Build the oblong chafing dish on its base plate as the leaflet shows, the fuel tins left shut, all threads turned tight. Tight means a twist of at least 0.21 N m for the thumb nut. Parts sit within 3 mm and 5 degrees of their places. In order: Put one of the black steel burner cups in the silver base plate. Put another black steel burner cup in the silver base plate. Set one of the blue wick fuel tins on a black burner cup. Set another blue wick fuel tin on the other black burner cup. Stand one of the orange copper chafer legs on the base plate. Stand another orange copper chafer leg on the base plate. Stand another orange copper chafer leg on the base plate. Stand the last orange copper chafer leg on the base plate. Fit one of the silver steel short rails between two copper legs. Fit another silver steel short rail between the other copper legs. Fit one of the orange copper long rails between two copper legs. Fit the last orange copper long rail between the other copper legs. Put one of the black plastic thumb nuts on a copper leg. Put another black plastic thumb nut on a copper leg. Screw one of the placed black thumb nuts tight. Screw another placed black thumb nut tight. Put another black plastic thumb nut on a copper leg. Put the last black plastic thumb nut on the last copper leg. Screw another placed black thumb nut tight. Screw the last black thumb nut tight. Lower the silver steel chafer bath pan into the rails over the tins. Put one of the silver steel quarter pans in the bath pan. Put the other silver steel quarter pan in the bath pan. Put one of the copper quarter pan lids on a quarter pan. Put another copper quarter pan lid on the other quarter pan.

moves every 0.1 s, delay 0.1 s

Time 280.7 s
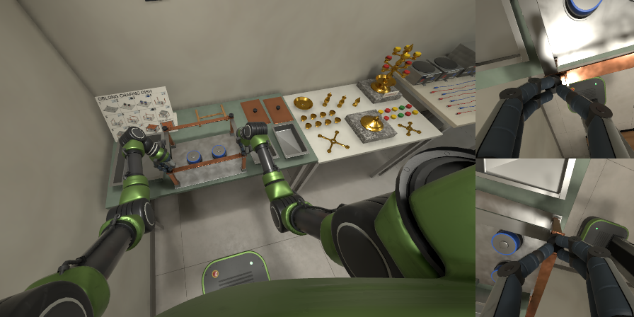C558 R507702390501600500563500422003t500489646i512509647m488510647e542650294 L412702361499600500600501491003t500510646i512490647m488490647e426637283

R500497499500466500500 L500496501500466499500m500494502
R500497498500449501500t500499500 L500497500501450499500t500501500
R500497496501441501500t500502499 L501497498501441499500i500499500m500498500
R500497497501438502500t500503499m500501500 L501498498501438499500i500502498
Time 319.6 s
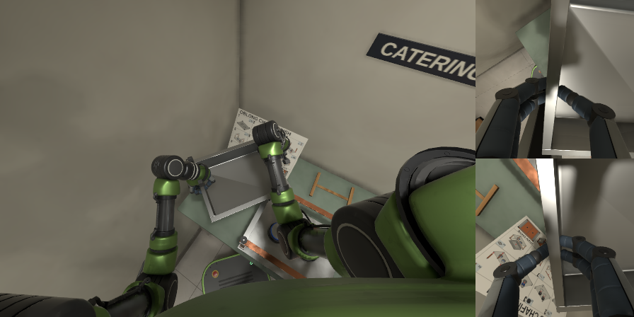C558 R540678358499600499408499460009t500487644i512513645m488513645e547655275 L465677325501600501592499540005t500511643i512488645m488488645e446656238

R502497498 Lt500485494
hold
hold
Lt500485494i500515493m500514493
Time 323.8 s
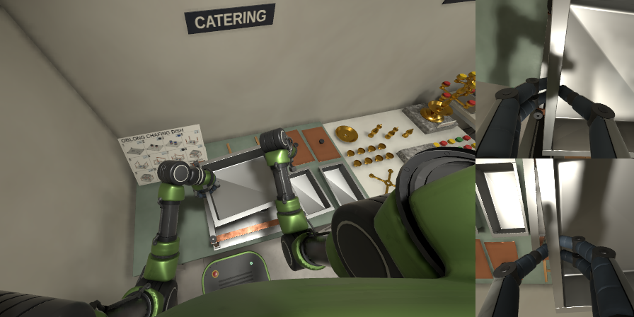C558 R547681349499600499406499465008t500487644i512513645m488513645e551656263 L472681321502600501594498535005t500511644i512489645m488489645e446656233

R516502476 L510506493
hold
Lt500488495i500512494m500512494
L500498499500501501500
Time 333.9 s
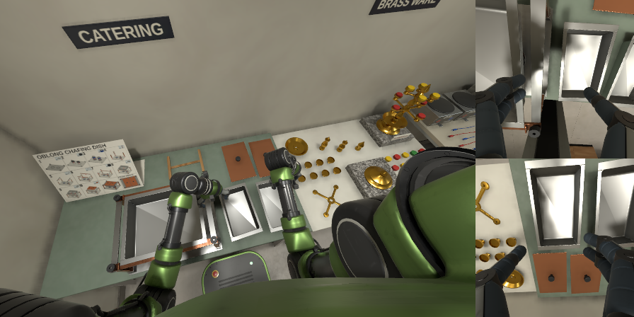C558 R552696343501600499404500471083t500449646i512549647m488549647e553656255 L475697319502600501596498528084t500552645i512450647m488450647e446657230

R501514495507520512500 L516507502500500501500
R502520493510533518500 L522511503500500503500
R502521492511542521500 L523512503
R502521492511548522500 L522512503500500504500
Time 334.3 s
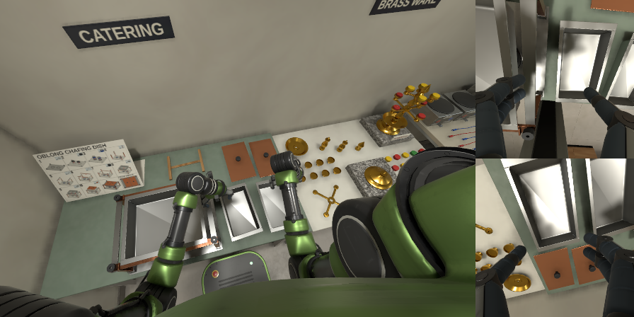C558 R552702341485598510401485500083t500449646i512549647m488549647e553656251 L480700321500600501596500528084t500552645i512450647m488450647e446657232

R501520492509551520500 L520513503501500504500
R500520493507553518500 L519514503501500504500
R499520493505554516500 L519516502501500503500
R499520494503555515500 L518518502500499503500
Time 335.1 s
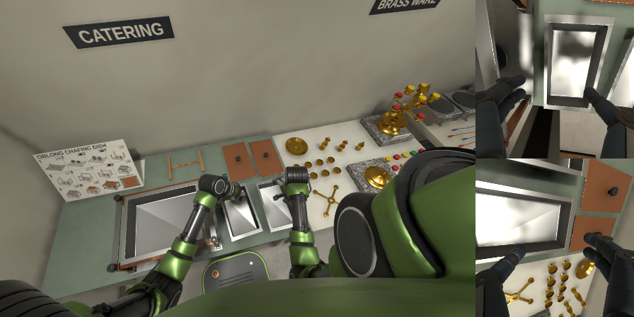C558 R552716339489589544480455587083t500449646i512549647m488549647e551655243 L493712323493600500595507529084t500552645i512450647m488450647e449656237

R499521494495556511500 L514525500501499499500
R499520494493555512500 L512525500501499498500
R498520495491555512500 L511525500500498497500
R499519495488554512500 L510524500500498497500
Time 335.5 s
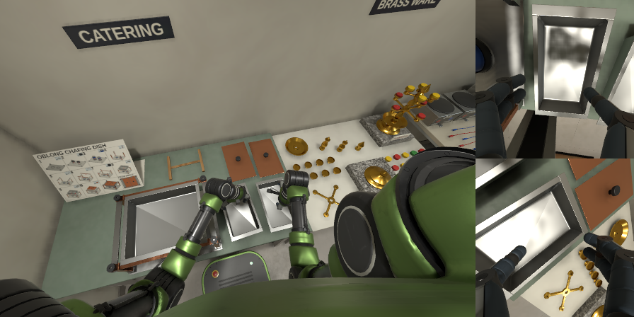C558 R552723337504592539540463584083t500449646i512549647m488549647e551655244 L497721324495600500595505531084t500552645i512450647m488450647e450656239

R499519496486554513500 L509524499500499496500
R499519496483553513500 L509524499500499496500
R499519496480551514500 L509525499
R499520496479545513500 L509525499500499497500
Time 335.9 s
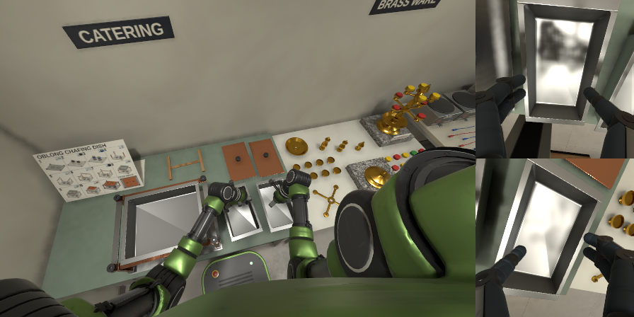C558 R552730336507598516585486551083t500449646i512549647m488549647e551656251 L500729324499600500595501532084t500552645i512450647m488450647e451656240

R500520496481538512500 L508525499
R500515496487525508500 L506518499
L503510499
R499502498497505502500
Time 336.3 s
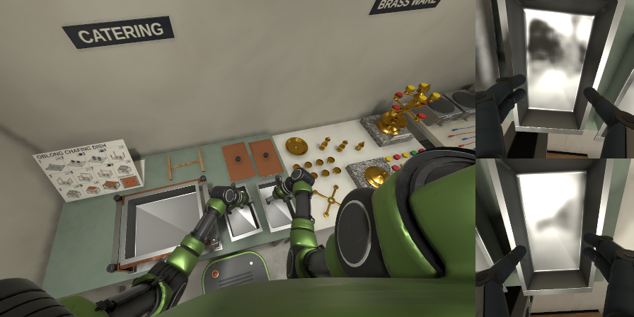C558 R552735335501600501596499527083t500449646i512549647m488549647e551656257 L502735324500600500595500532084t500552645i512450647m488450647e452655242

hold
hold
hold
hold
hold
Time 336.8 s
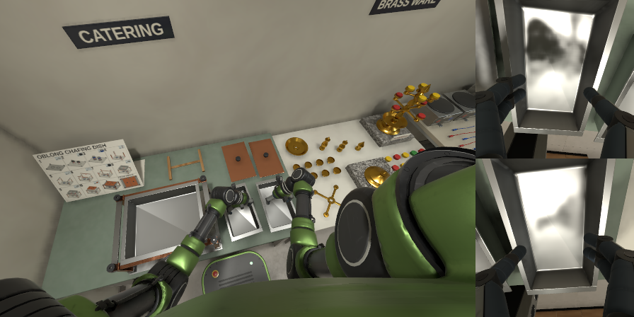C558 R552735335500600500597500526083t500449646i512549647m488549647e551656258 L502735324500600500595500532084t500552645i512450647m488450647e452655242

hold
hold
R500515499 L500514499
R500530499 L500529499500499500500
R500538499 L500538500
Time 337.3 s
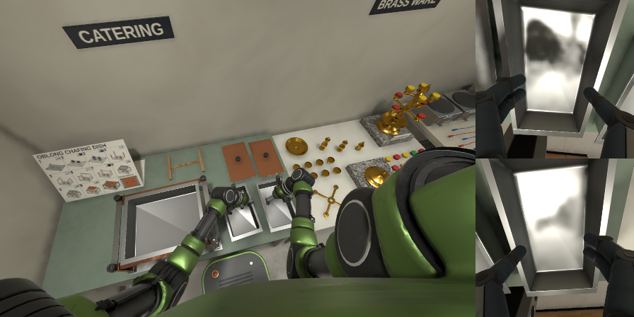C558 R552741335500600499597500526083t500449646i512549647m488549647e552657259 L503740324500600500594500533084t500552645i512450647m488450647e452655244

R500536499 L499537500
R500529499501500499500 L499529500
R500520499 L499520498
R500511499 L499511498
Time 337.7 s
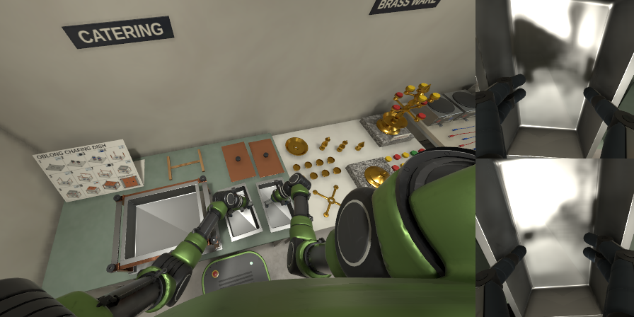C558 R552750335500600500597500526083t500449646i512549647m488549646e552656262 L502749324500600500594500533084t500551645i512450647m488450647e454654247

hold
R499501498500500500500
hold
hold
hold
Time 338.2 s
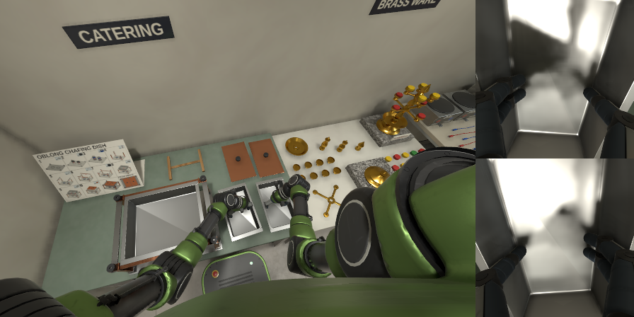C558 R552751334500600500597500526083t500449646i512549647m488549647e553656263 L502750324500600500594500533084t500551645i512450647m488450647e454654248

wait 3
Rt500491500i500509500m500509500 L500499499t500508500i500491500m500492500
Rt500487499i500510500m500510500 Lt500510500i500490500m500491500
Rt500486499i500509500 Lm500492500
Rt500488498i500507499m500508499 Lt500508499i500493499m500493499
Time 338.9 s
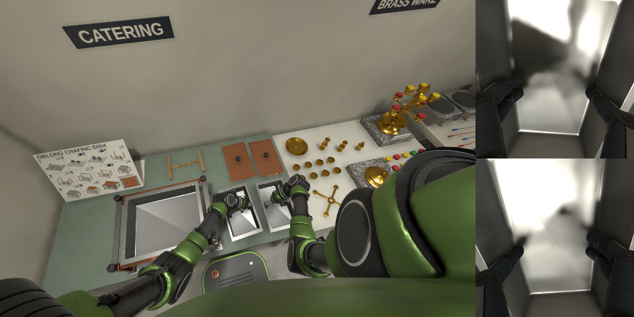C558 R552751334501600500597499526093t500443647i512554648m488554648e553656263 L502750324500600500594500533093t500556647i512445648m488445648e454654248

Rt500488498i500509499m500509499 Lt500509499i500492499m500492499
Rt500488497i500510498m500510498 Lt500510498i500491498m500492498
Rt500487497i500511498m500511498 Lt500510498i500490498m500491498
Rt500486496i500512497m500512497 Lt500511498i500489498m500490498
Rt500485496i500513497m500514497 Lt500512497m500489497
Ri500514497m500515497 Lt500513497i500488497m500488497
R499494499t500484495i500515496m500516496 L499494499t500515496i500487497m500488497
R499484499t500483495i500516496m500516496 L499484499t500516496m500487497
R499473499t500482494i500517495m500517495 L500473499t500517495i500486496m500486496
R499466499t500481494i500517495m500518495 L500466499t500518495i500486496m500486496
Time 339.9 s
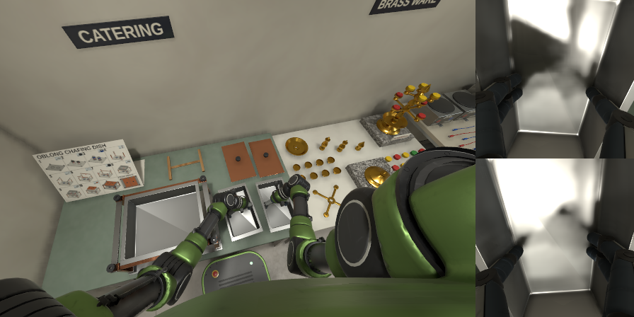C558 R551748334500600500597500526094t500444647i512555648m488555648e552656261 L502748324500600500594500533094t500556647i512444648m488444648e453655246

R500469498t500480494i500518495m500519495 L499469498t500519495i500485496m500485496
R500479498t500478493i500519494m500519494 L499480498t500520494i500484495m500484495
Ri500520494m500520494 Lt500521494i500483495m500483495
Rt500477493 L500496500t500521493
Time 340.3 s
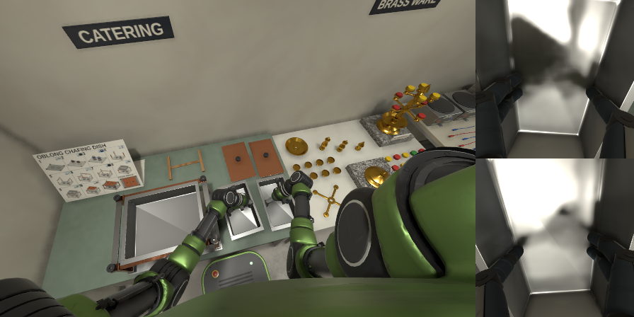C558 R552740334500600500597499526094t500444646i512555648m488555648e552657258 L502740324500600500594500533094t500556647i512444648m488445648e452655244

Rt500476492i500521493m500521493 Lt500522493i500482494m500482495
Rt500475492i500522493m500522493 Lt500523492i500481494m500481494
Rt500474491i500523492m500523492 Lt500524492i500480494m500480494
R499498499t500473491i500524492 L499498498t500525491i500479493m500479493
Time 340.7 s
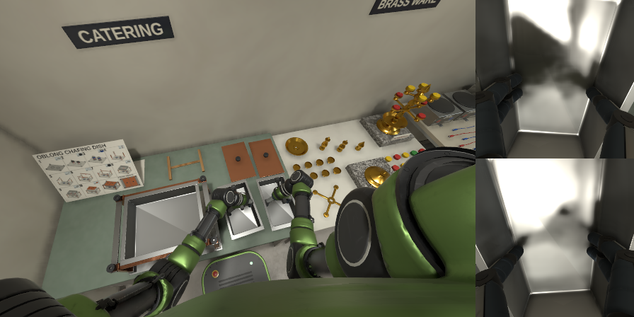C558 R552740334500600500597500526094t500444646i512555648m488556648e552656258 L502739324500600500594500533094t500556646i512445648m488445648e452655243

Rt500472491m500524492 L499494498t500526491i500478493m500478493
Rt500471490i500525492m500525492 L499481499t500527491i500477493
Rt500470489i500526491m500526491 L500464500t500528491i500476493m500477493
Rt500469489i500527491m500527491 L499448501500501500500t500528490i500475492m500476492
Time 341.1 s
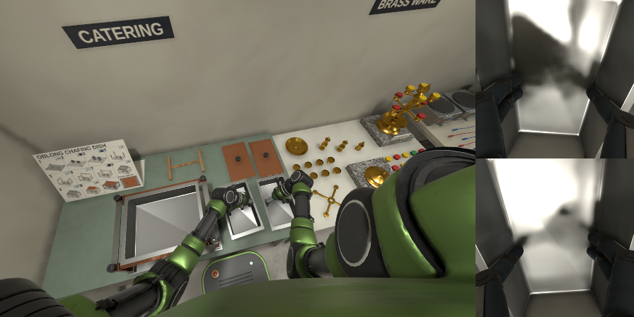C558 R552740334500600500597500526094t500444646i512555648m488555648e552657258 L502735324500600500594500533094t500556646i512445648m488445648e452655242

Rt500468488i500527490m500527490 L496439500t500529490m500475492
Rt500467488i500528490m500528490 L491434499500501500500t500530489i500474491m500474491
Ri500529490m500529490 L486434497500501500500t500531489i500473491m500473491
Ri500530489m500529489 L480435496i500473490
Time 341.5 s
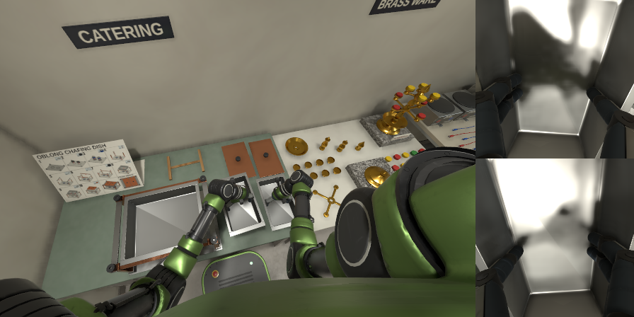C558 R552740334500600500597500526095t500444647i512556648m488556648e552657258 L500712324500600500595500532095t500556646i512445648m488445648e450656239

Rt500467487m500530489 L473438494500501500500t500532488i500472490m500472490
Ri500531488m500531488 L464444491500501500500t500533488i500471490m500471490
Rt500466487 L456450488500502500500i500470489m500470489
Ri500532488m500532488 L448460486
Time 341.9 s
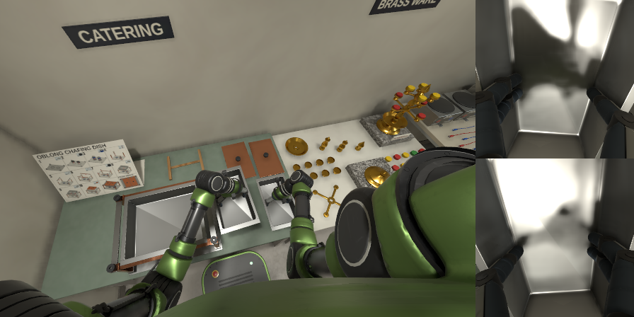C558 R552740334500600500597500526095t500444647i512556648m488556648e552657258 L490696322501600500595499531095t500557646i512445648m488444648e448656235

Ri500532487 L442470484500502500500t500534487i500469488m500469488
Rt500465487i500533487m500533487 L437482483i500468488
Rm500533487 L435493483m500468488
Ri500534487m500534487 L435503483500501501500t500535487i500467487m500468487
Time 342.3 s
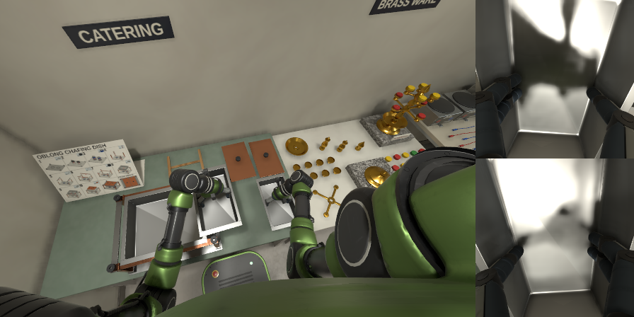C558 R552740334500600500597500526095t500445647i512556648m488557648e552657258 L471689317501600501596499529095t500556646i512444648m488444648e446657228

Rt500464486i500534486m500534486 L435510483m500467487
Ri500534486m500534486 L436515482i500466486
L438519483t500536486m500467487
Rt500463486i500534485m500534485 L442521484m500467486
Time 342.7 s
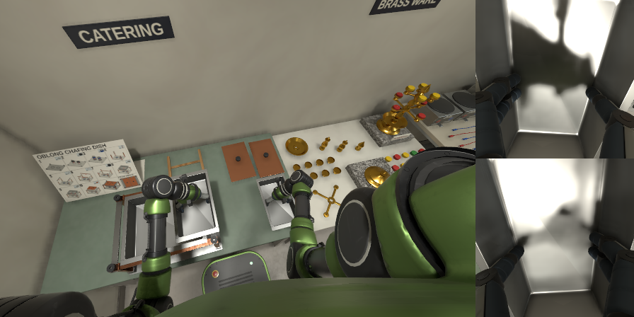C558 R552740334500600500597500526095t500445647i512557648m488558648e552657258 L448694310501600501596499528096t500555647i512443647m488442647e447656222

Ri500535485 L450520486500501500500i500466486m500467486
L466514490t500537486
Rm500534485 Lm500466486
Ri500535485 Li500466485
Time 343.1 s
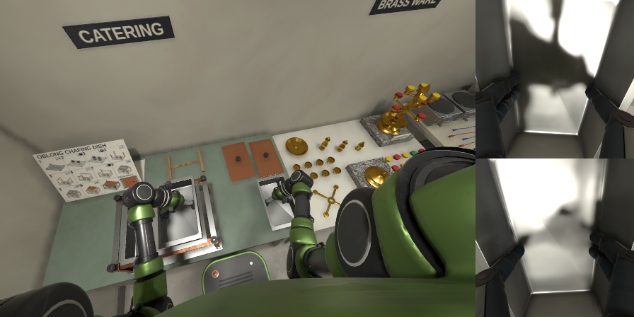C558 R552740334500600500597500526095t500446647i512558647m488558647e552657259 L438698308501600501596499528096t500555647i512442647m488442647e449656222

Rm500535485 Li500466485
Ri500535484
Rm500535484 Li500466485m500467485
L500504499
L501513500
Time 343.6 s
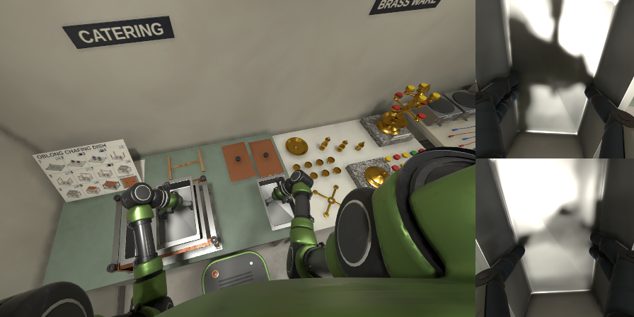C558 R552740334500600500597500526096t500446647i512559647m488559647e552657258 L438699307501600501596499528096t500554647i512441647m488441647e449656221

L501518500500500499500
L501518499
L500515499
L500514499
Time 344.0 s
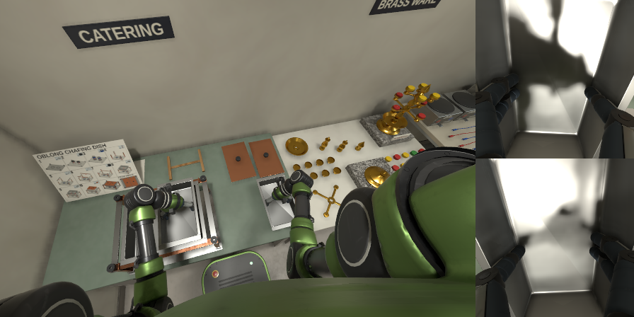C558 R552740334500600500597500526095t500447647i512559647m488559647e552657258 L438705308502600500596498527096t500554648i512441647m488441647e449656221

L500511499
L500507498
hold
hold
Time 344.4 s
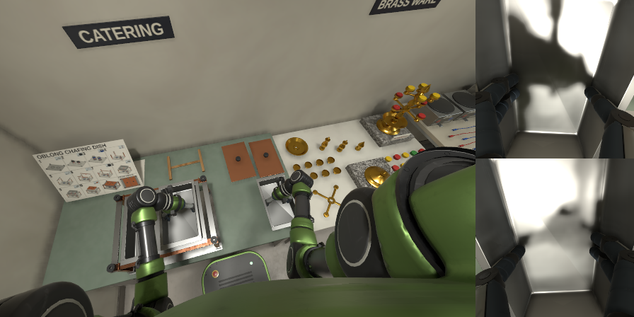C558 R552740334500600500597500526095t500447647i512559647m488559647e552657258 L438708308502600500596498527096t500554648i512441647m488441647e449656221

hold
L500500499
L502507500
Ri500535484m500535484 L503515500i500466485
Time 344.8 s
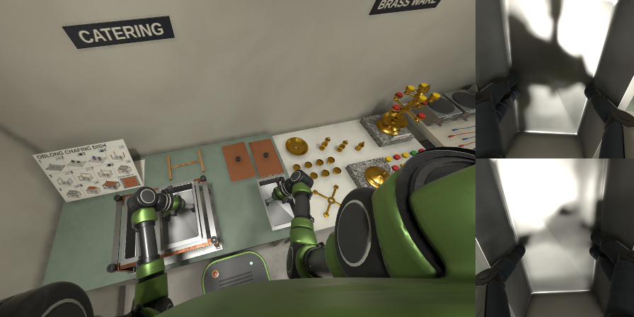C558 R552740334500600500597500526095t500447647i512559647m488559647e552657258 L438709308502600501596498528096t500554648i512441647m488441647e449656221

L503519500
L503519500
L502515499
L501511499
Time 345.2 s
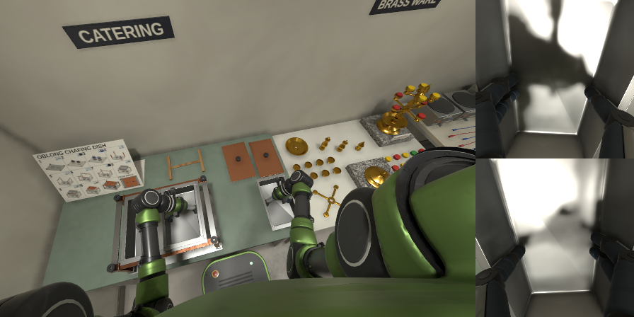C558 R552740334500600500597500526095t500447647i512559647m488559647e552657258 L439716308502600500596498528096t500554648i512441647m488441647e449656221

L500506499m500467486
hold
hold
hold
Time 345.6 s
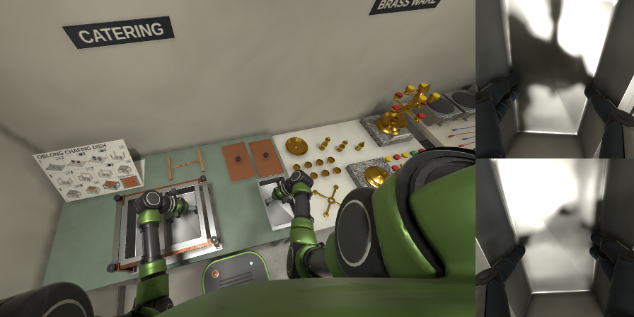C558 R552740335500600500597500526095t500447647i512559647m488559647e552657259 L439717308502600501596498527096t500554648i512441647m488440647e448656221

Lt500520494i500486495m500486495
Rm500535485 Lt500507497i500499499m500505499
Ri500535485 Lt500503498i500503499m500503499
Lt500501498i500504500m500505500
L501500499500500499500t500499499i500504500m500505500
Lt500496500i500504501m500505501
Ri500533485 Lt500482499i500515500m500515500
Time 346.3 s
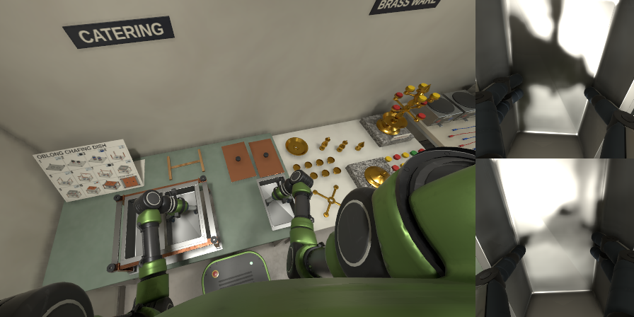C558 R552740334500600500597500526096t500447648i512561647m488560647e552657259 L439717308502600500596498528087t500552646i512447647m488449647e449656221

Lt500470497i500524499m500523499
Lt500503500i500499500m500498500
Rm500533485 Lt500514500i500491500
Ri500532485
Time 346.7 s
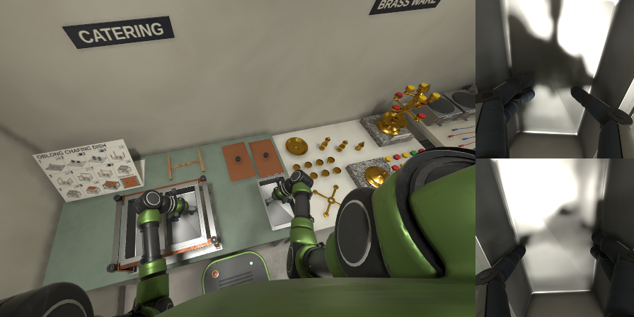C558 R552740334500600500597500526096t500447648i512561647m488560647e552657259 L439717308502600500596498528061t500538646i512459647m488460647e448656221

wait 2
R500499499
Rm500532486
Ri500532486
hold
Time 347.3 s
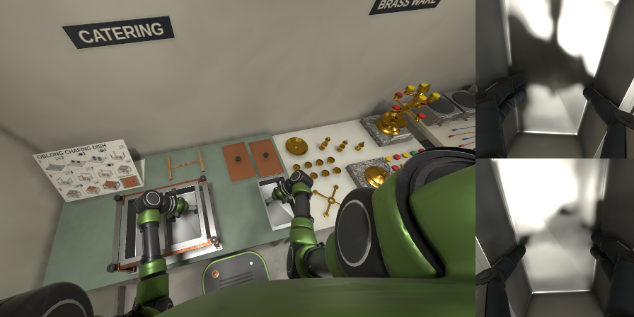C558 R552740334500600500597500526096t500447648i512560647m488560647e552657259 L439717308502600500596498528083t500551645i512450647m488450647e448656221

hold
L500484499
R499498499 L500469499
R496494498m500531486 L500457499
R490489497i500531486 L499455498500499500500
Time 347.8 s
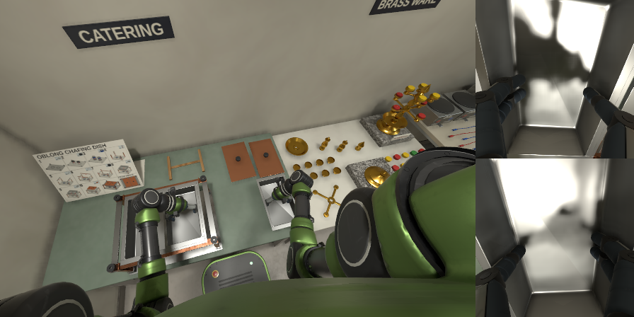C558 R551739334500600500597500526096t500447648i512560647m488560647e552657258 L439708308502600501596498528084t500551645i512450647m488450647e449656221

R478477495 L497460498500496500500
R466465493 L494468497500494500500
R458457490 L490474496500491500500
R453454490 L487478495500489500500
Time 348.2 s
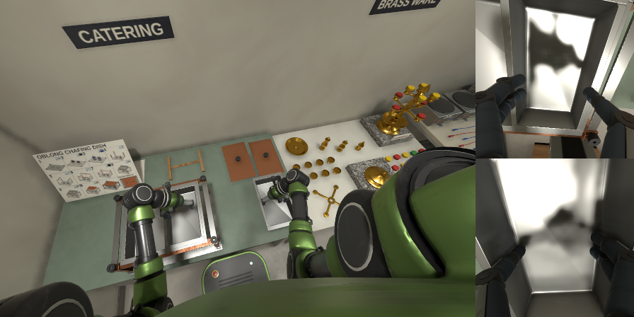C558 R542731333501600500597499526095t500447648i512559647m488560647e551656253 L438698308502600501594498533084t500551645i512450647m488450647e449656221

R452455489 L484480494500488500500
R450456489 L481481494500487500500
R449458488 L479482493500486500500
R448459488500499501500 L477483493500486500500
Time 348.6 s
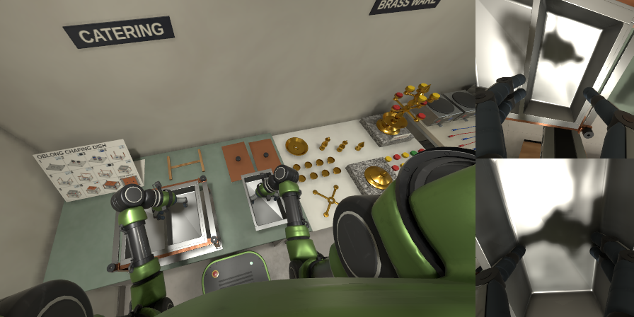C558 R524715329501600500597499526095t500447648i512559647m488560647e554656248 L431691306502600501588497548084t500551645i512450647m488450647e450656221

R447461488m500531487 L476485493500485500500
R446462488 L474486492500485500500
R444464487 L473487492500486500500
R443467487 L473488492500486500500
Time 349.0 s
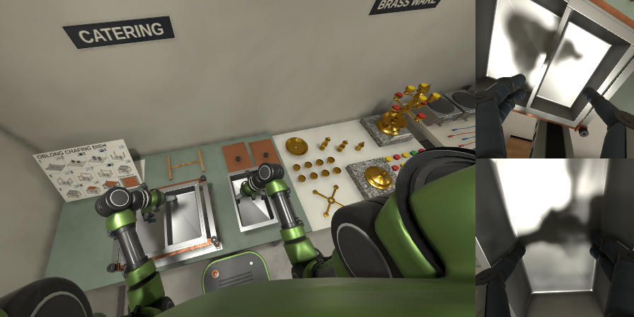C558 R507703325501600500596499526095t500447648i512559647m488560647e556656249 L423687304503600502579497562084t500551645i512450647m488450647e451656221

R442470486 L473489492500486500500
R441472486 L472490492500487501500
R440474486500499501500 L472491491500487501500
R439477485 L472492491500487501500
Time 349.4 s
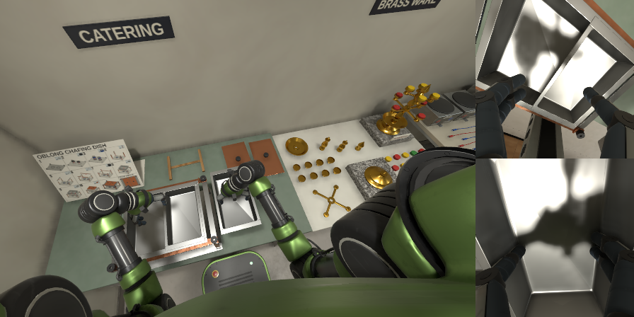C558 R490696320501600500596499527095t500447648i512559647m488560647e555656255 L415684301502600502570497572084t500551645i512450647m488450647e451656223

R438480485 L472493491500487500500
R437483485 L472493491500487500500
R437486485 L472493491500486500500
R436488484 L473494492500486500500
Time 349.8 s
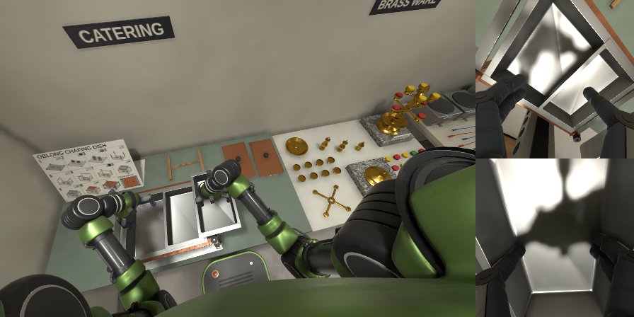C558 R470690315501600500596499527095t500447648i512559647m488560647e548656263 L406682299502600502558497581084t500551645i512450647m488450647e451656225

R436491484 L473494492500486501500
R436494484 L473494492500485501500
R436497484 L472494491500485500500
R437500484t500461485 L472494491500484500500
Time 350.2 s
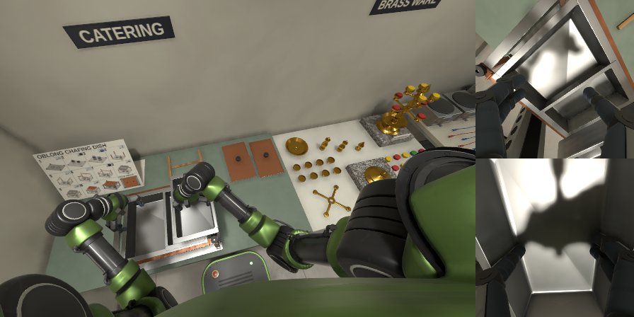C558 R449689310501600500596499527095t500447648i512559647m488560647e536655270 L397680296502600503544497590084t500551645i512450647m488450647e449656227

R437503483 L472494491500484500500
R438506483i500532487 L471494491499483501500
R438509483m500530487 L471493491499483501500
R438512484 L471493491500483501500
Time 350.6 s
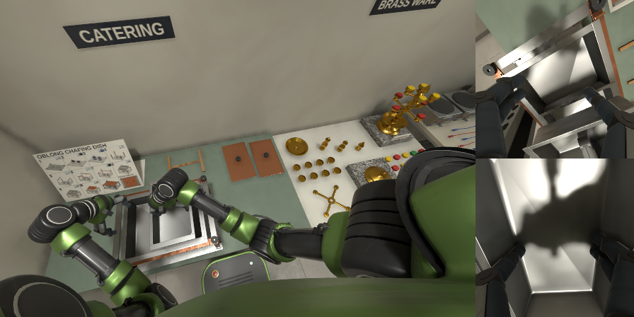C558 R429691304501600500596499527096t500447648i512560647m488560647e523650273 L387679293501600502527498596084t500551645i512450647m488450647e447657229

R439514485 L470492491500484500500
R440516485 L470492491500485500500
R444516486 L471492491500487500500
R451515487 L474493492500490501500
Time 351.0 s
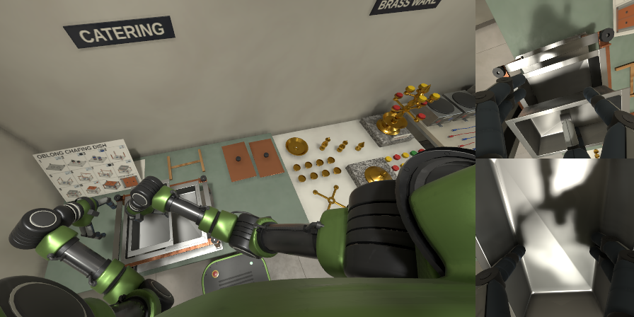C558 R407697298501600500596499527096t500447648i512560647m488559647e507643275 L376676290501600503508497600084t500551645i512450647m488450647e443656231

R467509491 L483495494
R484504495
hold
hold
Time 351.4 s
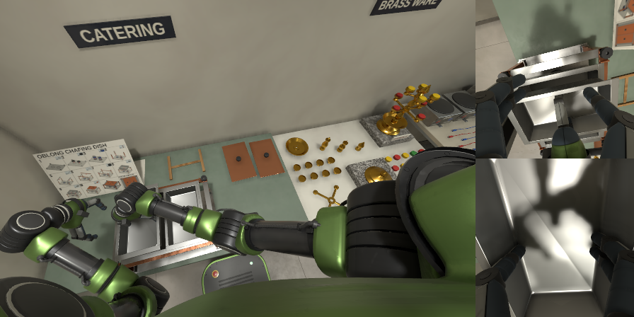C558 R401699296501600500596499527096t500447648i512560647m488559647e501639276 L373676289500600502505497600084t500551645i512450647m488450647e441656232

L502498499
Ri500531487
hold
hold
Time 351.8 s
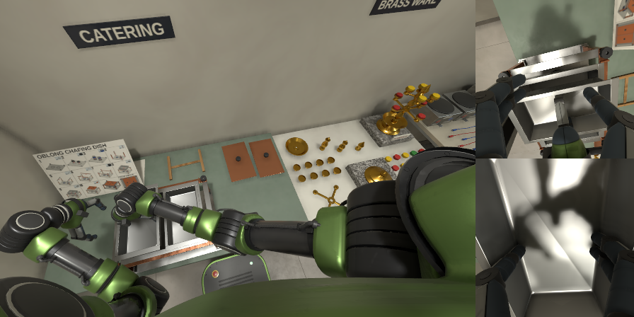C558 R400699296500600500596500527096t500447648i512560647m488559647e500639276 L372675289500600502505498600084t500551645i512450647m488450647e441656232

Ri500530487
hold
R502499499 L502499499
R501506500500500501500
R500514500500500502500
